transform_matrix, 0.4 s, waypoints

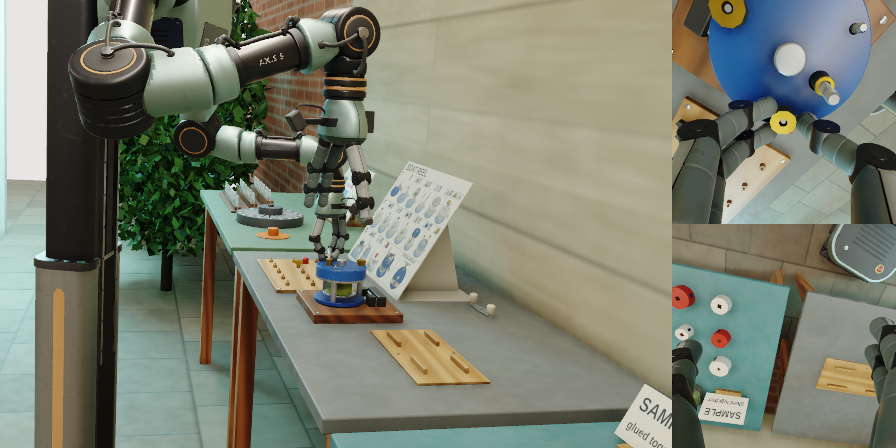R 383 -370 349, 3 0 -100, -50 87 -1, 126, tips 0 -75 146, 12 74 147, -12 74 147. L 349 334 126, 0 0 -100, -64 -77 0, 14, tips 0 18 145, 12 -13 148, -12 -13 147. Base. Camera 407 -1477 519, -2 98 -18, 100 4 7
right matrix: -0.865 -0.501 0.026 0.383 -0.501 0.865 0.002 -0.370 -0.023 -0.011 -1.000 0.349; gripper: 0.126; thumb: 0.000 -0.075 0.146; index: 0.012 0.074 0.147; middle: -0.012 0.074 0.147
left matrix: 0.766 -0.642 -0.003 0.349 -0.642 -0.766 -0.002 0.334 -0.001 0.003 -1.000 0.126; gripper: 0.014; thumb: 0.000 0.018 0.145; index: 0.012 -0.013 0.148; middle: -0.012 -0.013 0.147
base: 0.000 0.000 0.000

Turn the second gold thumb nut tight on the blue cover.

right matrix: -0.865 -0.501 0.026 0.383 -0.501 0.865 0.002 -0.370 -0.024 -0.011 -1.000 0.349
left matrix: -0.073 -0.997 -0.005 0.347 -0.997 0.073 0.002 0.335 -0.002 0.005 -1.000 0.125; gripper: 0.000; thumb: 0.000 0.009 0.142; index: 0.012 -0.007 0.144; middle: -0.012 -0.009 0.145
